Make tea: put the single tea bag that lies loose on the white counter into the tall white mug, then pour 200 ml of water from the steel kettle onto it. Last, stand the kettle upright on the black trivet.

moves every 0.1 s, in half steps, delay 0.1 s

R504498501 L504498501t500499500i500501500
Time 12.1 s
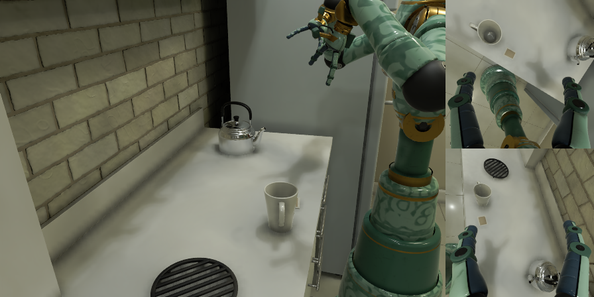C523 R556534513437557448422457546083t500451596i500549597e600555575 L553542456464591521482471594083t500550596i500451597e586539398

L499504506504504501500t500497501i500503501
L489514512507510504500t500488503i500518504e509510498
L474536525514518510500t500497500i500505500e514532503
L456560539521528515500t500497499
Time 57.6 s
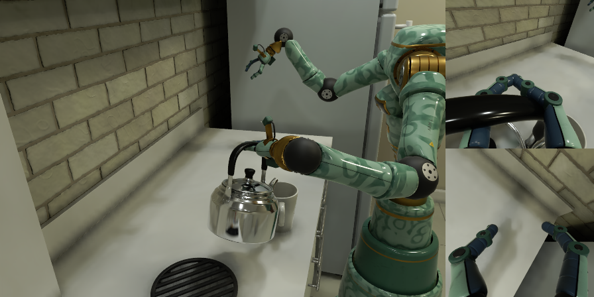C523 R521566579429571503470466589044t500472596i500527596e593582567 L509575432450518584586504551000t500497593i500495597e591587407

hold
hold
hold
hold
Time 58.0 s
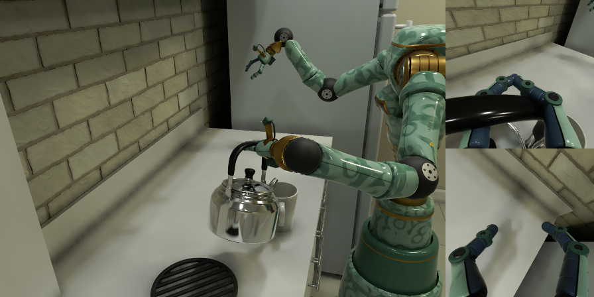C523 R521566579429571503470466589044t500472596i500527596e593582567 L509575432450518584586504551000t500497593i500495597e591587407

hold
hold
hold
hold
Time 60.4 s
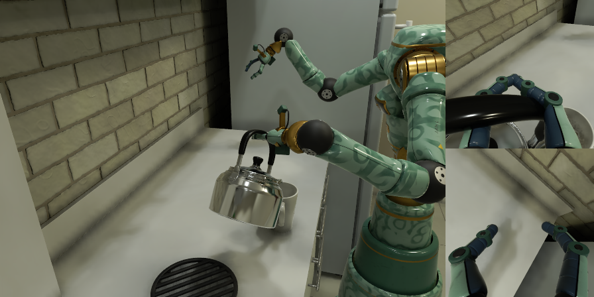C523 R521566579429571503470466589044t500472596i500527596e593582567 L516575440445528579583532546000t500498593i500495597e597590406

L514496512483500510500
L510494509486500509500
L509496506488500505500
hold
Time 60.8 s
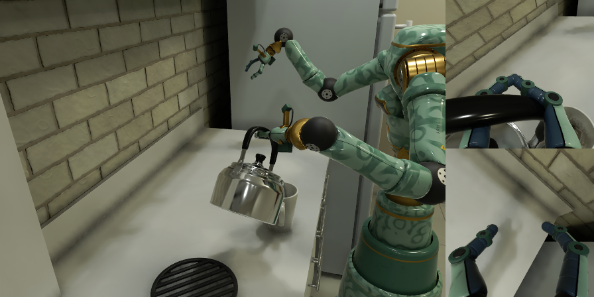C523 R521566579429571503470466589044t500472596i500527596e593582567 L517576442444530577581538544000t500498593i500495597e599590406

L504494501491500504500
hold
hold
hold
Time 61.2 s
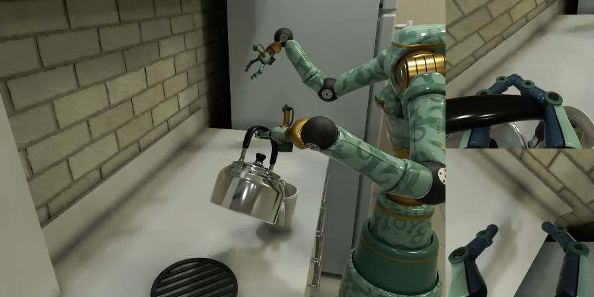C523 R521566579429571503470466589044t500472596i500527596e593582567 L517576442443531577581539544000t500498593i500495597e599590406

hold
hold
hold
hold
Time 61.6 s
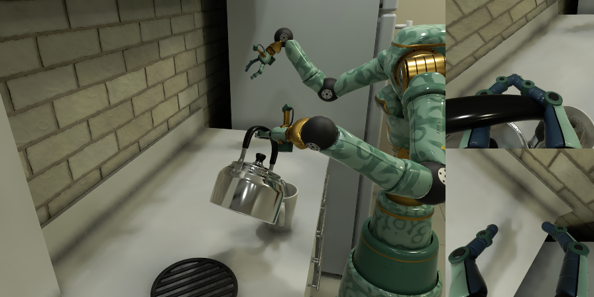C523 R521566579429571503470466589044t500472596i500527596e593582567 L517576442443531577581539544000t500498593i500495597e599590406

hold
hold
hold
hold
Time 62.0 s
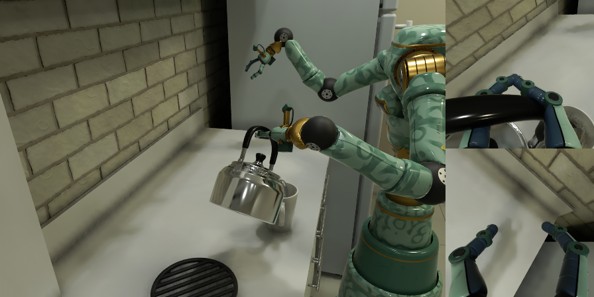C523 R521566579429571503470466589044t500472596i500527596e593582567 L517576442443531577581539544000t500498593i500495597e599590406

hold
hold
hold
hold
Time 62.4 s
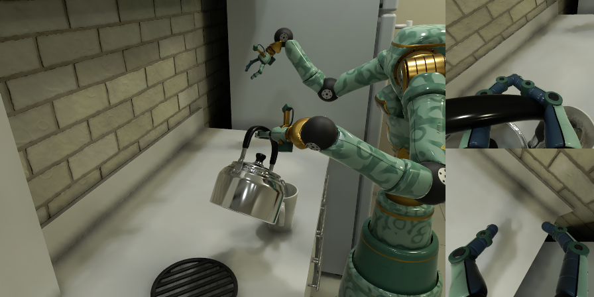C523 R521566579429571503470466589044t500472596i500527596e593582567 L517576442443531577581539544000t500498593i500495597e599590406

hold
hold
hold
hold
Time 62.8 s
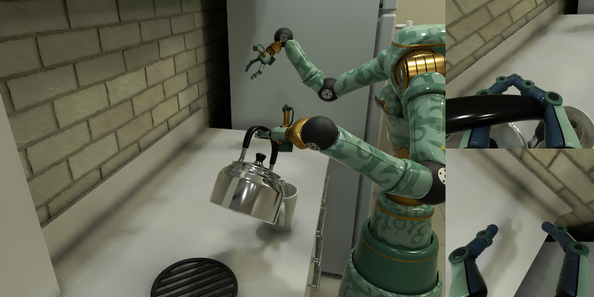C523 R521566579429571503470466589044t500472596i500527596e593582567 L517576442443531577581539544000t500498593i500495597e599590406

hold
hold
hold
hold
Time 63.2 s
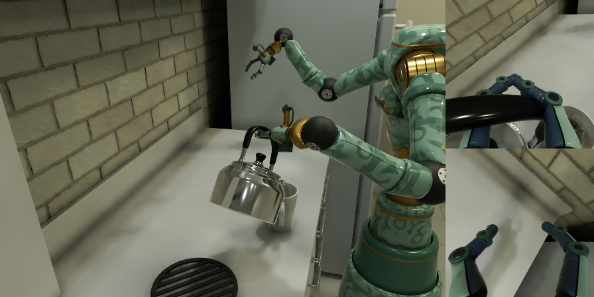C523 R521566579429571503470466589044t500472596i500527596e593582567 L517576442443531577581539544000t500498593i500495597e599590406

hold
hold
hold
hold
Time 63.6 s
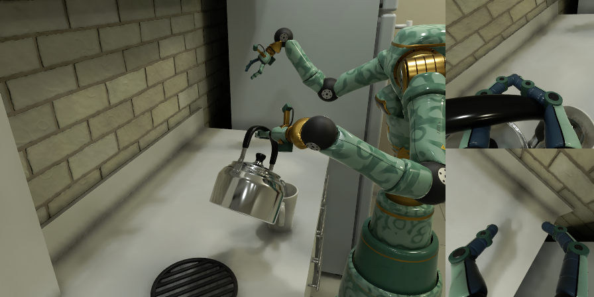C523 R521566579429571503470466589044t500472596i500527596e593582567 L517576442443531577581539544000t500498593i500495597e599590406

hold
hold
hold
hold
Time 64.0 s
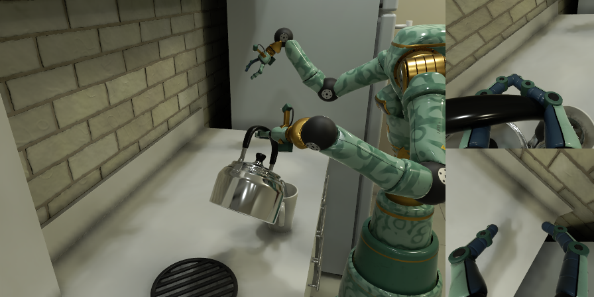C523 R521566579429571503470466589044t500472596i500527596e593582567 L517576442443531576581539544000t500498593i500495597e599590406

hold
hold
hold
hold
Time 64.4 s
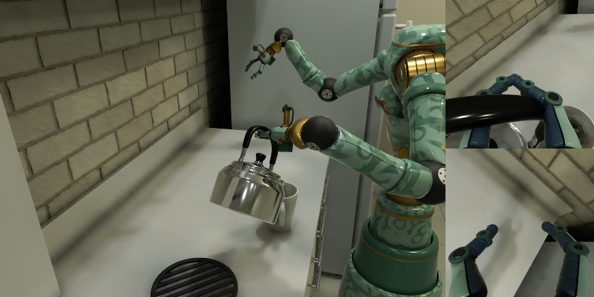C523 R521566579429571503470466589044t500472596i500527596e593582567 L517576442443531576581539544000t500498593i500495597e599590406

hold
hold
hold
hold
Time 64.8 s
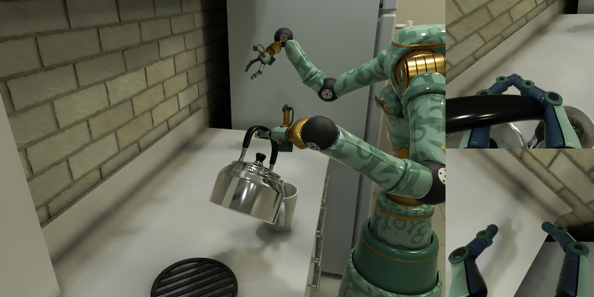C523 R521566579429571503470466589044t500472596i500527596e593582567 L517576442443531576581539544000t500498593i500495597e599590406

hold
hold
hold
hold
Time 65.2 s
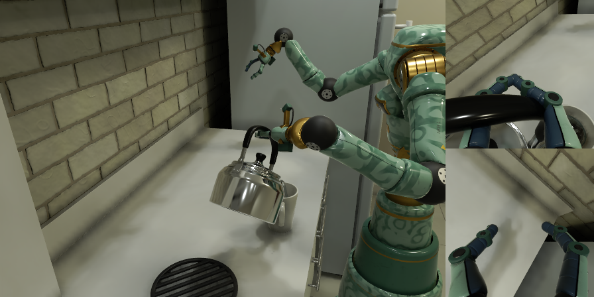C523 R521566579429571503470466589044t500472596i500527596e593582567 L517576442443531576581539544000t500498593i500495597e599590406

hold
hold
hold
hold
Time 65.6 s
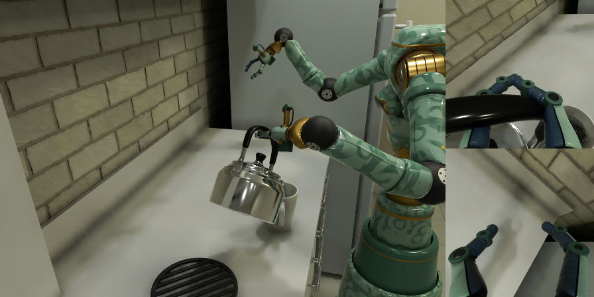C523 R521566579429571503470466589044t500472596i500527596e593582567 L517576442443531576581539544000t500498593i500495597e599590406

hold
hold
hold
hold
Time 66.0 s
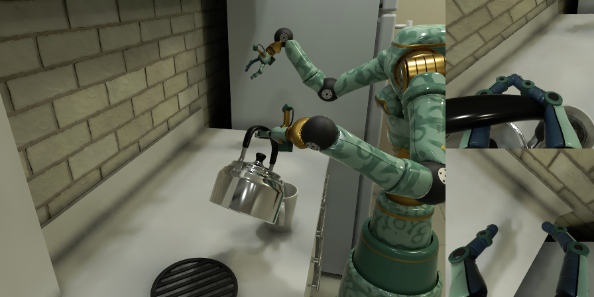C523 R521566579429571503470466589044t500472596i500527596e593582567 L517576442443531576581539544000t500498593i500495597e599590406

hold
hold
L499494494500500498500
L491492486506500491500
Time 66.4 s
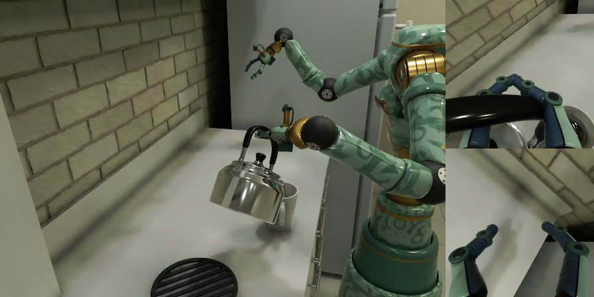C523 R521566579429571503470466589044t500472596i500527596e593582567 L517576442443531577581539544000t500498593i500495597e599590406

L487492478511500488500
L482492473516500485500
L477492468518500484500
L472490462518496486500
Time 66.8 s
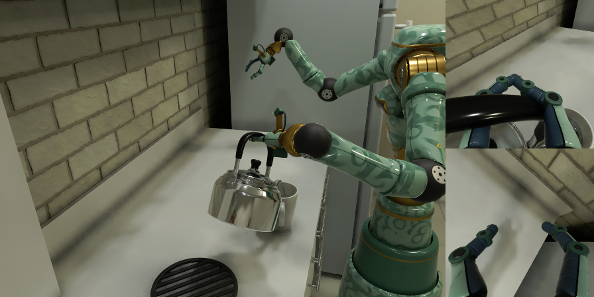C523 R521566579429571503470466589044t500472596i500527596e593582567 L513575436447525581584523549000t500498593i500495597e595589406

L467490457518492486500
L464490452515486487500
L463492456511480490500
L465494465507474496500
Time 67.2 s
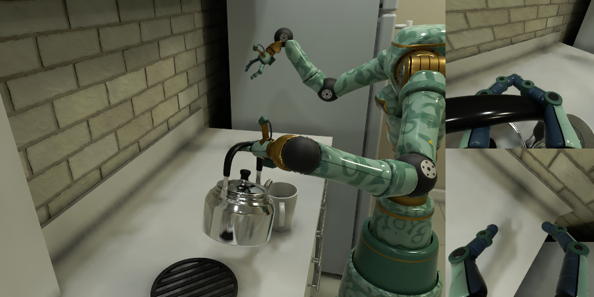C523 R521566579429571503470466589044t500472596i500527596e593582567 L505574427443518580582505557000t500497593i500495597e589586406

L470498472504472499500
L473500475500470498500
L475500477498468500500
L476500480498468501500
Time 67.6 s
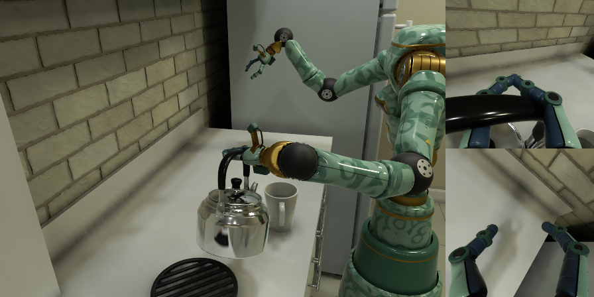C523 R521566579429571503470466589044t500472596i500527596e593582567 L497575420428516567568499573000t500497593i500495597e588585407

L475502484498468500500
L475504484498466500500
L478502482498466501500
L478502482496468501500
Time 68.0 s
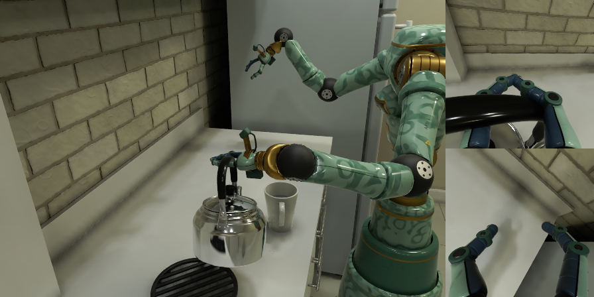C523 R521566579429571503470466589044t500472596i500527596e593582567 L491577415413514547548498588000t500497593i500495597e588586407

L477502484496468499500
L475502484498468500500e492480492
L476502482498468500500e487480493
L476502482498468500500
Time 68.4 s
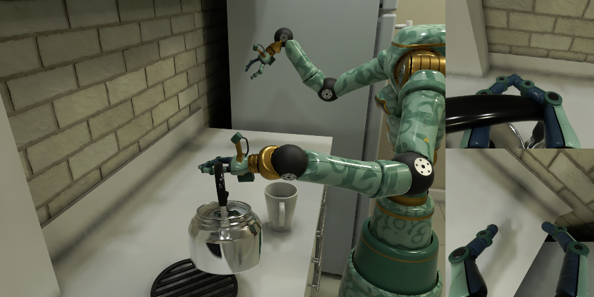C523 R521566579429571503470466589044t500472596i500527596e593582567 L484578411404513526525497597000t500497593i500495597e588585406

L474502481498466500500
L470502478498466500500t500479482
L465504475498466500500
L459508472498468500500
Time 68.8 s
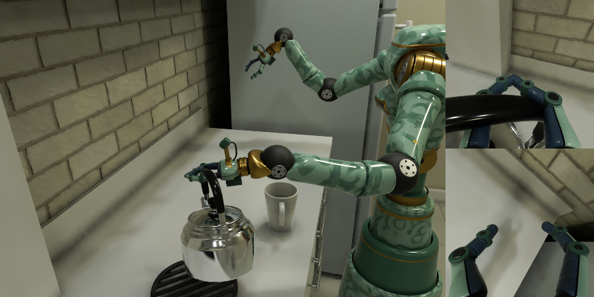C523 R521566579429571503470466589044t500472596i500527596e593582567 L477580405401512501501496600000t500497593i500495597e583587410

L456510469498472500500
L456510471499476498500
L464508477499484498500
L475504484498492500500
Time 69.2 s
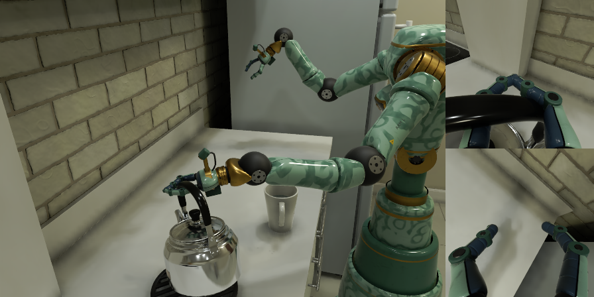C523 R521566579429571503470466589044t500472596i500527596e593582567 L467584398402511482481495598000t500497593i500495597e572587422

L487500487
L496498493
L500496498
hold
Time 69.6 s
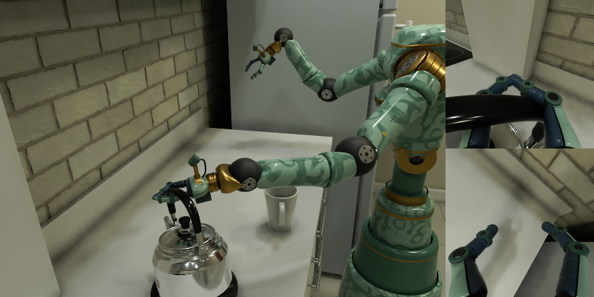C523 R521566579429571503470466589044t500472596i500527596e593582567 L463585396403510480479495598000t500497593i500495597e567581423

hold
hold
hold
hold
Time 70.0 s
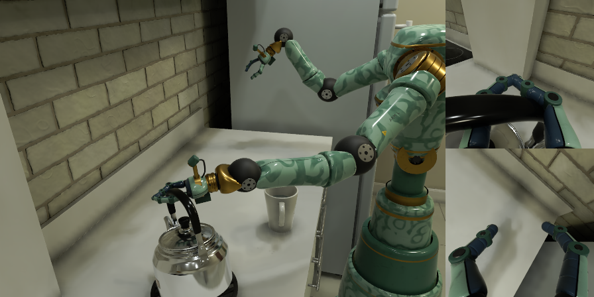C523 R521566579429571503470466589044t500472596i500527596e593582567 L463585396403510480479495598000t500497593i500495597e566581422

L509492504
hold
L508494502499498494500
hold
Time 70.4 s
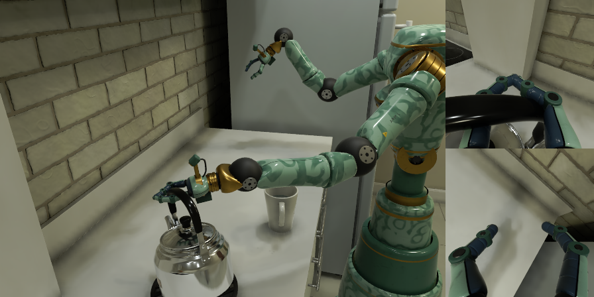C523 R521566579429571503470466589044t500472596i500527596e593582567 L463585396403511480479495598000t500497593i500495597e567582423

hold
hold
hold
hold
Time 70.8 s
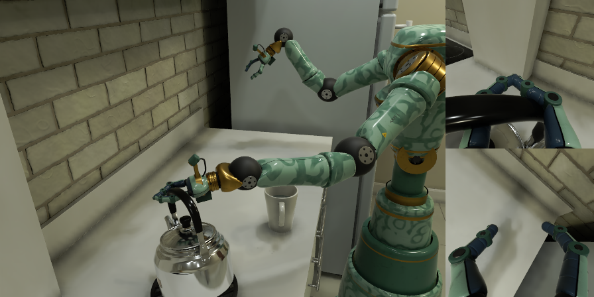C523 R521566579429571503470466589044t500472596i500527596e593582567 L463585396403512479479494598000t500497593i500495597e567582423

hold
hold
hold
hold
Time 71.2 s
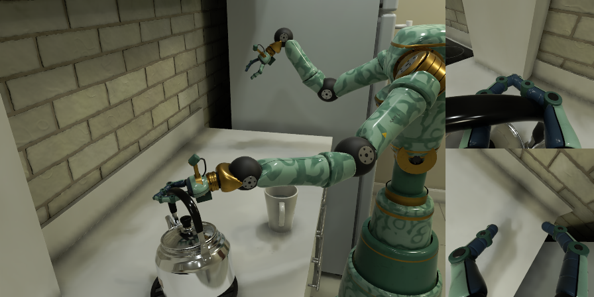C523 R521566579429571503470466589044t500472596i500527596e593582567 L464585396403512479479494598000t500497593i500495597e567582423

hold
hold
hold
hold
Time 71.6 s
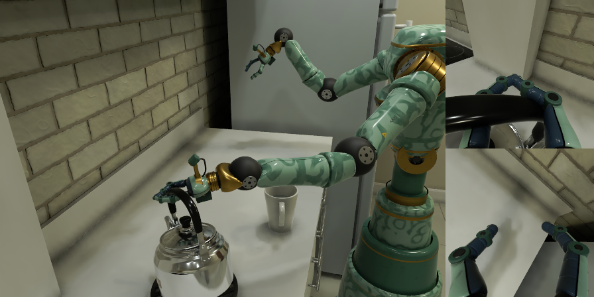C523 R521566579429571503470466589044t500472596i500527596e593582567 L463585396403512479479494598000t500497593i500495597e567582423

hold
hold
hold
hold
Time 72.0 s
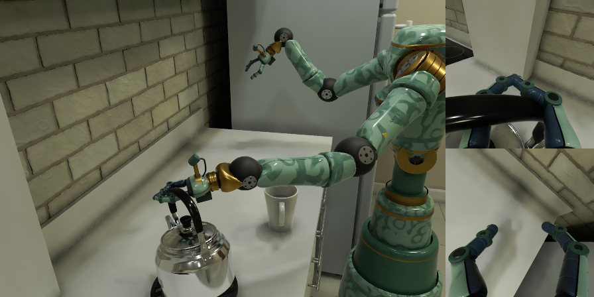C523 R521566579429571503470466589044t500472596i500527596e593582567 L464585396403512479479494598000t500497593i500495597e567582423

hold
hold
hold
hold
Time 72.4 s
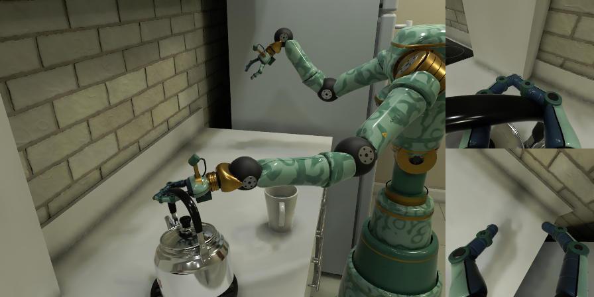C523 R521566579429571503470466589044t500472596i500527596e593582567 L463585396403512479479494598000t500497593i500495597e567582423

hold
hold
hold
hold
